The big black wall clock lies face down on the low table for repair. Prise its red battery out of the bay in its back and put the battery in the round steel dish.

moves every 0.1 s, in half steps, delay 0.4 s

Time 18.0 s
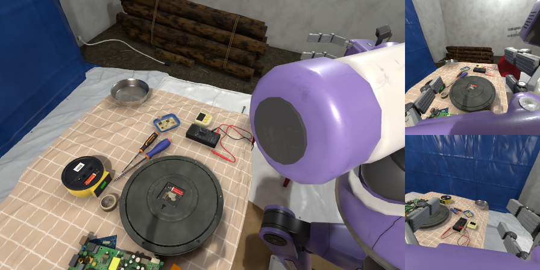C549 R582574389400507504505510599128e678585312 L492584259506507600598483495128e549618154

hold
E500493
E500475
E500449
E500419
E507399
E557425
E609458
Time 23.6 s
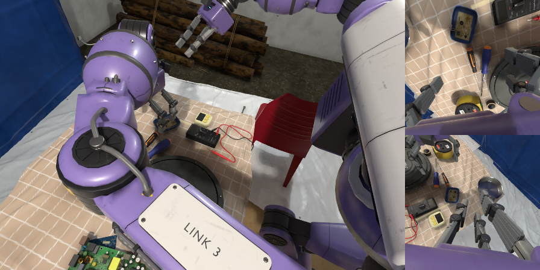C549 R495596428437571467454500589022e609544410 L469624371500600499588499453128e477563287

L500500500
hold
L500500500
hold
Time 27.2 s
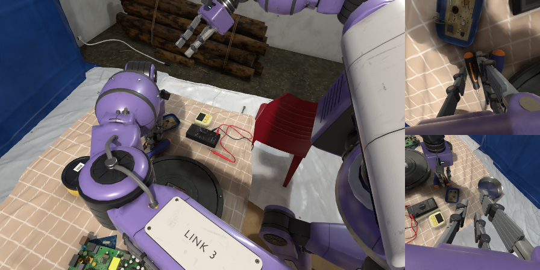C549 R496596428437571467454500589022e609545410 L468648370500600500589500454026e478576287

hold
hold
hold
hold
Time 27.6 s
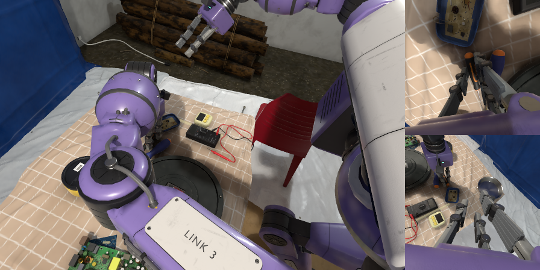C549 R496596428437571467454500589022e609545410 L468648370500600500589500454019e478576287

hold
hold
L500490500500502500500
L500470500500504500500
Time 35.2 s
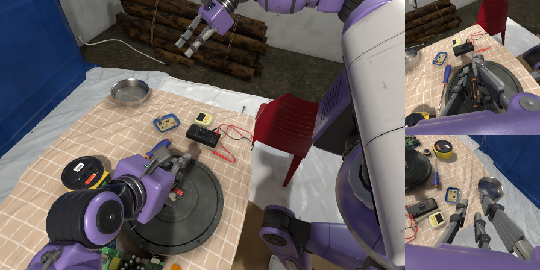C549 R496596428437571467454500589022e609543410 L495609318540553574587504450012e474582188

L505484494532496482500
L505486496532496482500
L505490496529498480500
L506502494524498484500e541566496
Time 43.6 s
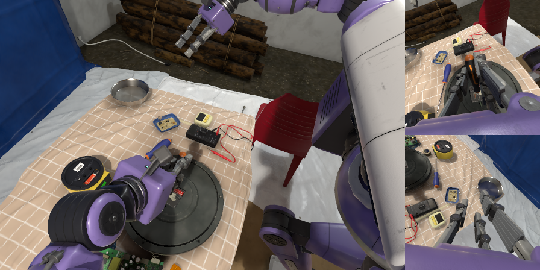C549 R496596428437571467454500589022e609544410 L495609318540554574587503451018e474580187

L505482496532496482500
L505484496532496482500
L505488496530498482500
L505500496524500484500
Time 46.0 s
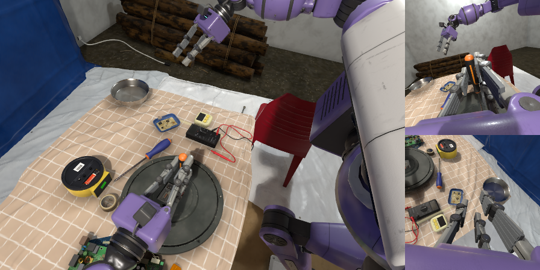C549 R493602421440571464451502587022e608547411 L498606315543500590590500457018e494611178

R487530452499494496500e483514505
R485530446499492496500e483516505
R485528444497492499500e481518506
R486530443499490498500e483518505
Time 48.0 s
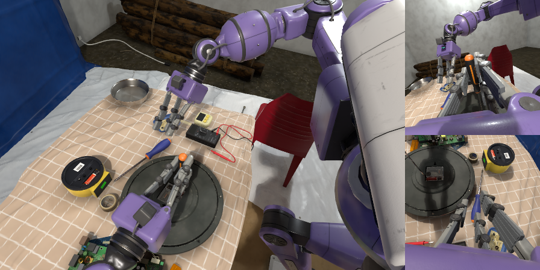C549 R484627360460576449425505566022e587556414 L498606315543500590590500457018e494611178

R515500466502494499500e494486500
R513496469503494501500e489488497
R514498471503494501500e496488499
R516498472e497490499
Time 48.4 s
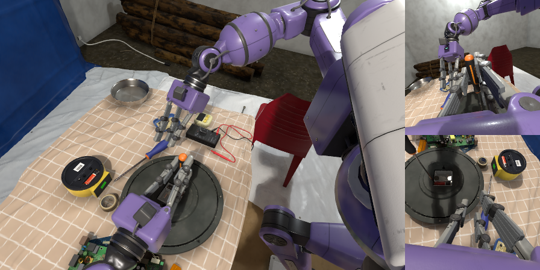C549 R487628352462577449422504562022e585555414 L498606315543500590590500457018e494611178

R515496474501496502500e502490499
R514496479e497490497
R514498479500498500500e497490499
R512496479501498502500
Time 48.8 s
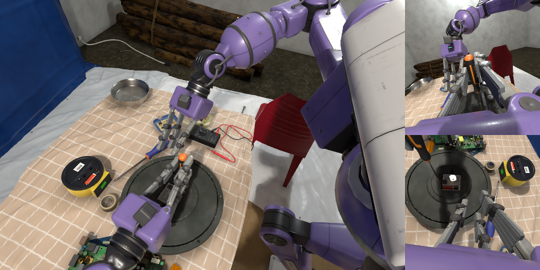C549 R490627345464578448419502559022e583551414 L498606315543500590590500457018e494611178

R512496484499496503500
R512496486
R510496486
R508496487
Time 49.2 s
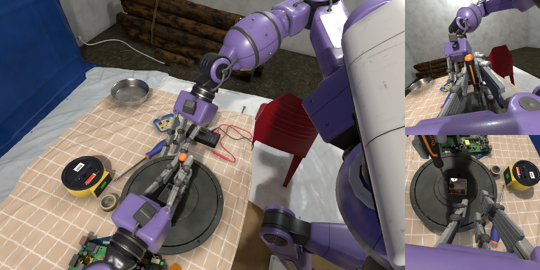C549 R493626341464578448418501558022e583550414 L498606315543500590590500457018e494611178

R507496489
R506496492500498500500
R505498494
R505500494
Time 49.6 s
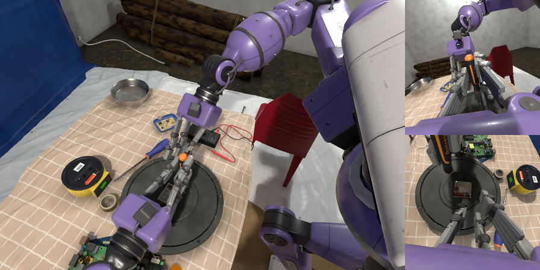C549 R495625337464577447417500556022e583548413 L498606315543500590590500457018e494611178

R503500497498500501500
hold
hold
hold
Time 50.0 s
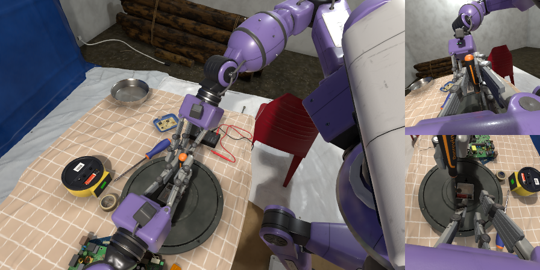C549 R497625336465577447417500556022e583548413 L498606315543500590590500457018e494611178

R494508489 L501500502
R490518476501500502500
R486528469 L499504503
R485530465 L501504502
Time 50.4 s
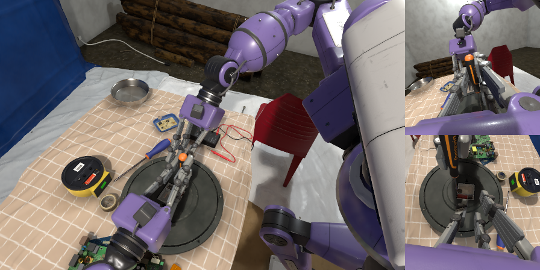C549 R497625335464577446417500556022e584548413 L498606315543500590590500457018e494611178

R485528467 L501506502
R487524471 L499506503
R489520478 L498506501
R491518486 L500506500
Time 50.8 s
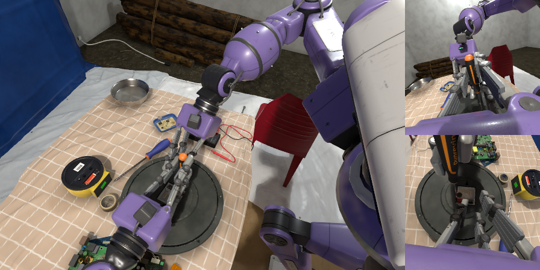C549 R494630329464576447417500556022e578559415 L498606315543500590590500457018e494611179

R496516493 L500506500
R499516496 L500504500
R499518496 L500504500
R498522494 L500506500
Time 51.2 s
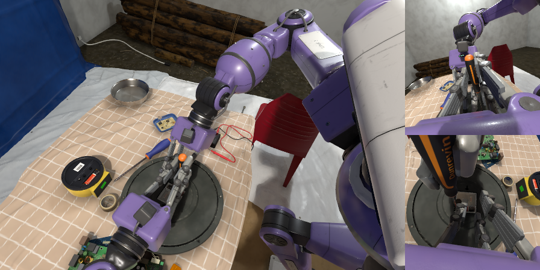C549 R492634324464576447417500556022e573567415 L497608315543500590590500457018e494612179

hold
R500522494
hold
hold
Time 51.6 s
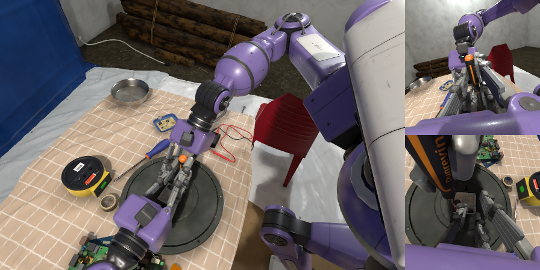C549 R491636324463577448417498556021e572570415 L498609315543500590590500457018e494612179

L499500503
L499498503
L503498503
L507500502
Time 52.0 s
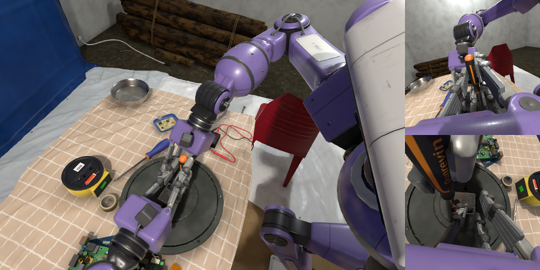C549 R491636324462577449417497556021e572571415 L498609315543500590590501457018e495613179

L508502504
L508504504
L505504503
L504504501
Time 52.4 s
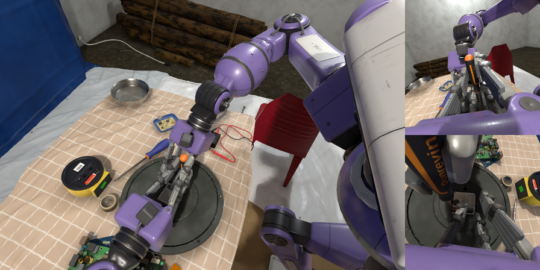C549 R491636324462577449417497556021e572571415 L499608316543500590590500457018e494613179

L503506501
L503508501
hold
L502506499
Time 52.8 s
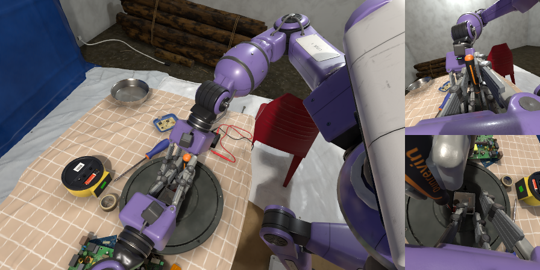C549 R491636324462577449417497556021e572571415 L500608316543501590590502457018e494612179

hold
hold
hold
L496506501
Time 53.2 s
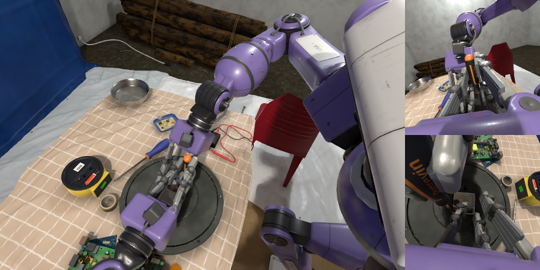C549 R491636324462577449417497556021e572571415 L500609316543501590590502457018e495613179

L492508502
L497508499503502501500
L509506495505500509500
L514504491506500513500
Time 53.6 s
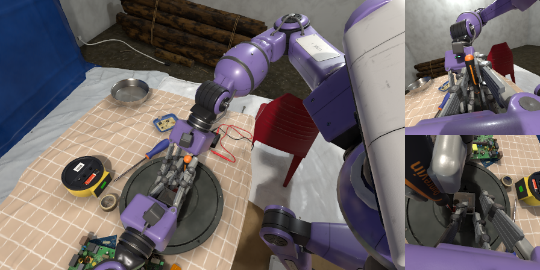C549 R491636324462577449417497556021e572571415 L500610316543501590590502457018e495613179

L514502491509500514500
L511500494506500511500
L506498498
L502498499501502504500
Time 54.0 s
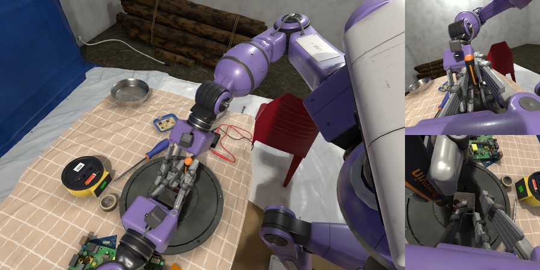C549 R491636324462577449417497556021e572571415 L501611315543500590590507457018e497615178

hold
hold
L501500497
L503500497503500503500
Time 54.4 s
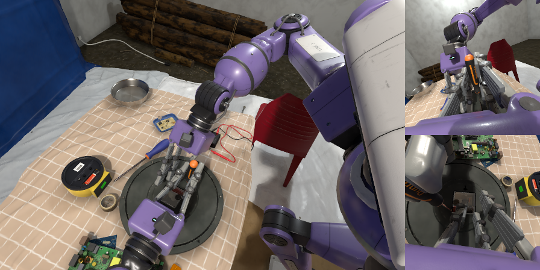C549 R490636324462577449417497556021e572571415 L503611314544500590589513457018e498616178

L507498496504500505500
L509496495502500508500
hold
L504496499501502504500
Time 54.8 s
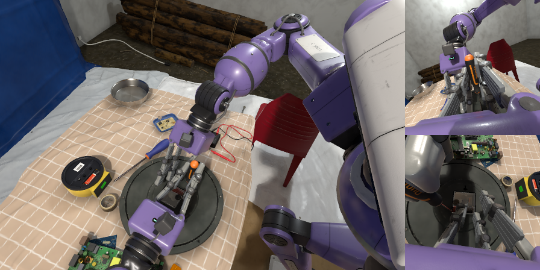C549 R490636324462577449417497556021e572571415 L503611314544500590589514457018e498616178

hold
hold
L507496496504500507500
L510494493505500509500
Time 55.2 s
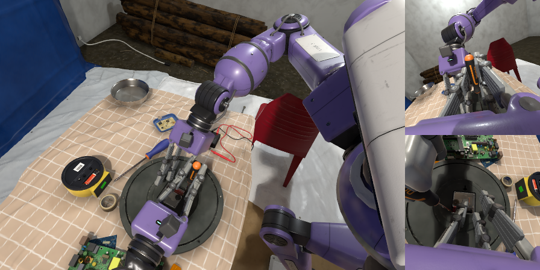C549 R490636324462577448417497556021e572571415 L504611314544500590589517457018e499616177

L509494495504500507500
hold
hold
hold
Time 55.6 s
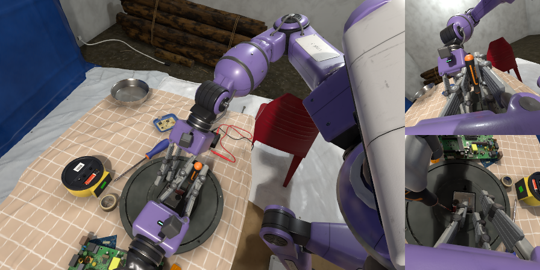C549 R490636324462577448417497556021e572571415 L505611313543500590588520457018e499616177

hold
hold
L498504501
hold
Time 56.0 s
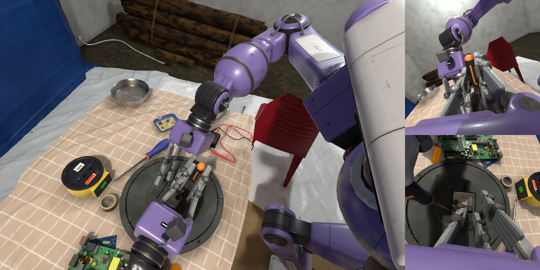C549 R490636324462577448417497556021e572571415 L506610313544500590588522457018e500616176

hold
L500504500503500501500
L506504498504500505500
L511506494506500511500
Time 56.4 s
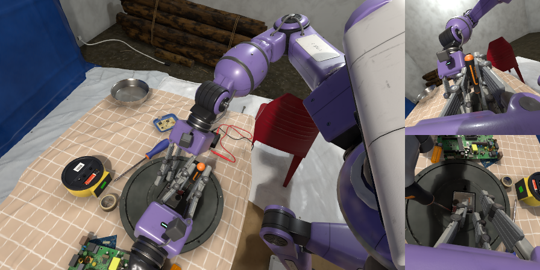C549 R490636324462577448417497556021e572571415 L506610313544500590588522458018e500616176

L517506493507500515500
L520508490510500518500
L524512488511502522500
L526514488512502524500
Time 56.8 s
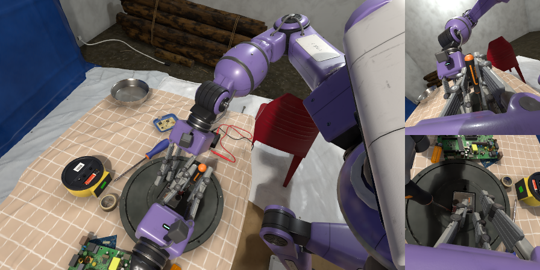C549 R490636324462577448417497556021e572571415 L507611312543500590587526458018e501617175

L527518487512502526500e526510488
L527522487513502527500e529512487
L526524488512500526500
L520524490512500524500
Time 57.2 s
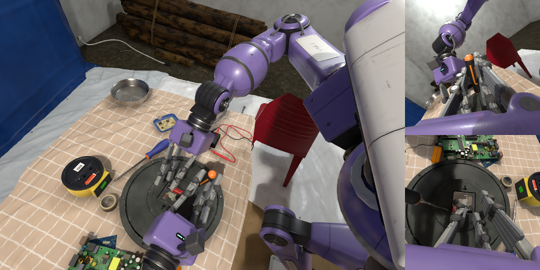C549 R490636324462577448417497556021e572571415 L513612309543500590581543461018e508620172

L518524490509502522500
L512522492509500520500
L508518493507500517500
L503512497504500513500
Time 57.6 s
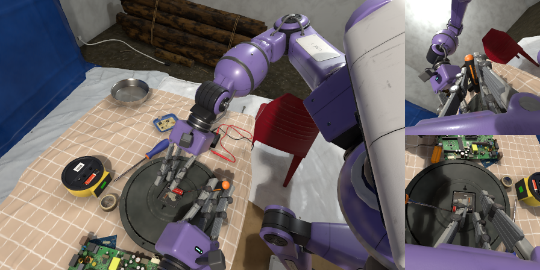C549 R490636324462577448417497556021e572571415 L520616306543499590571562466018e515623170

L499508498504500511500
hold
L494498500
L492494502
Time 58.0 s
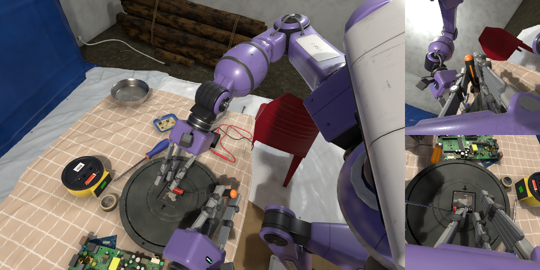C549 R490636324462577448417497556021e572571415 L523619304544499590563571470018e520625169

L490494503
L490494503
hold
L492498500
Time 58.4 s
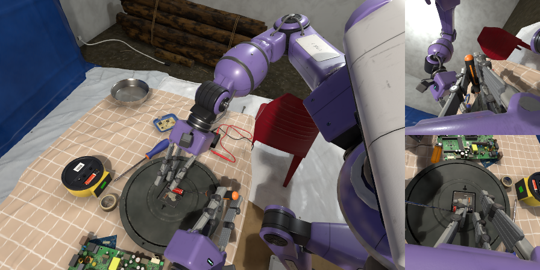C549 R490636324462577448417497556021e572571415 L523619304545499590561573470018e520625169

hold
hold
hold
R504512499
